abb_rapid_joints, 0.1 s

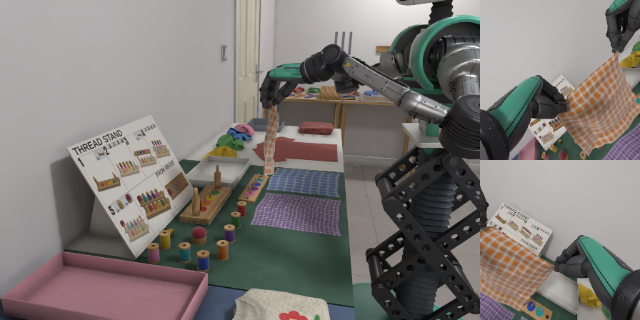R joints 65 35 -65 126 17 -77 75, 491 20 335, 41 29 -87, 89 10 45, 0, tips 13 42 125, 21 49 125, 4 47 126, -13 47 122, -28 49 109. L joints 4 66 6 135 51 -50 26, 479 228 335, 44 -16 -88, -83 30 -47, 0, tips 16 -43 125, 21 -54 126, 3 -47 126, -13 -47 122, -27 -49 109. Torso joints 303. Base. Camera 329 1260 496, 21 -93 -30, -97 -22 1
T_ROB_R: MoveAbsJ [64.8,34.6,-64.9,126.3,16.7,-77.5,74.7], vmax, fine, tool0;
T_ROB_R: g_MoveTo 0.0;
T_ROB_R: Set_thumb [13.0,42.4,125.3];
T_ROB_R: Set_index [20.6,49.2,125.2];
T_ROB_R: Set_middle [4.3,47.3,125.8];
T_ROB_R: Set_ring [-12.6,47.1,121.9];
T_ROB_R: Set_little [-27.6,48.9,109.2];
T_ROB_L: MoveAbsJ [4.3,65.9,5.5,134.8,51.0,-49.9,26.0], vmax, fine, tool0;
T_ROB_L: g_MoveTo 0.0;
T_ROB_L: Set_thumb [15.8,-43.3,124.5];
T_ROB_L: Set_index [21.5,-53.5,126.0];
T_ROB_L: Set_middle [3.4,-47.2,125.5];
T_ROB_L: Set_ring [-13.0,-47.2,122.1];
T_ROB_L: Set_little [-27.2,-48.7,108.7];
Set_torso [302.5];
Set_base [0.0,0.0,0.0];

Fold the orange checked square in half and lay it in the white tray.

T_ROB_R: MoveAbsJ [65.0,34.0,-65.1,126.1,16.6,-77.9,74.7], vmax, fine, tool0;
T_ROB_R: g_MoveTo 0.1;
T_ROB_R: Set_thumb [16.8,64.2,117.0];
T_ROB_R: Set_index [19.5,37.0,120.2];
T_ROB_R: Set_middle [4.8,41.4,122.7];
T_ROB_R: Set_ring [-12.6,47.0,121.9];
T_ROB_R: Set_little [-28.0,49.4,109.2];
T_ROB_L: MoveAbsJ [3.0,65.9,6.8,134.7,51.5,-49.5,25.4], vmax, fine, tool0;
T_ROB_L: Set_thumb [16.6,-60.8,117.4];
T_ROB_L: Set_index [20.2,-42.7,121.8];
T_ROB_L: Set_middle [4.8,-41.4,122.4];
T_ROB_L: Set_ring [-13.0,-47.1,122.1];
T_ROB_L: Set_little [-27.1,-48.8,108.7];
Set_base [-0.7,-30.9,0.0];
